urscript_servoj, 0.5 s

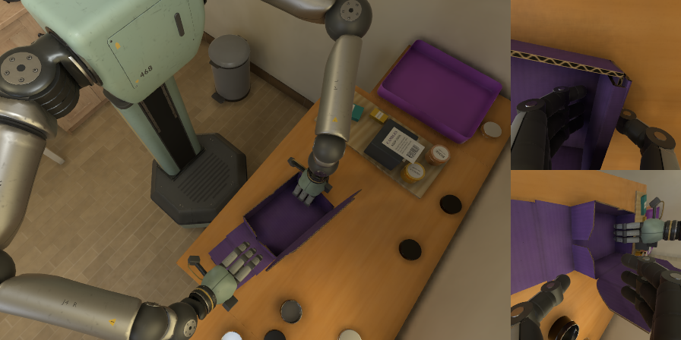R joints 81 60 -103 89 -35 39 43, 558 -206 127, 5 80 -60, 3 60 80, 63, tips 0 -42 145, 23 39 146, 0 39 146, -23 40 146. L joints 89 17 -117 82 -61 1 63, 563 97 20, 3 -1 -100, 4 100 0, 27, tips 0 24 145, 23 -20 145, 0 -21 146, -23 -22 146. Torso joints 784. Base. Camera 618 -241 957, -24 28 -93, 76 66 0
servoj([1.4056, 1.0453, -1.8044, 1.5517, -0.6036, 0.6770, 0.7482]) # right
rq_move(127) # right
set_thumb([0.000, -0.042, 0.145]) # right
set_index([0.023, 0.039, 0.146]) # right
set_middle([0.000, 0.039, 0.146]) # right
set_ring([-0.023, 0.040, 0.146]) # right
servoj([1.5560, 0.2968, -2.0489, 1.4259, -1.0685, 0.0225, 1.1018]) # left
rq_move(200) # left
set_thumb([0.000, 0.024, 0.145]) # left
set_index([0.023, -0.020, 0.145]) # left
set_middle([0.000, -0.021, 0.146]) # left
set_ring([-0.023, -0.022, 0.146]) # left
set_torso([0.784])
set_base([0.000, 0.000, 0.0000])

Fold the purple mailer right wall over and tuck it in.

servoj([1.3058, 1.0206, -1.8680, 1.3468, -0.5756, 0.8038, 0.5749]) # right
rq_move(126) # right
set_thumb([0.000, -0.041, 0.145]) # right
set_middle([0.000, 0.040, 0.146]) # right
servoj([1.5341, 0.2900, -2.0616, 1.4030, -1.0522, 0.0084, 1.0889]) # left
rq_move(195) # left
set_index([0.023, -0.024, 0.147]) # left
set_middle([0.000, -0.023, 0.147]) # left
set_torso([0.783])
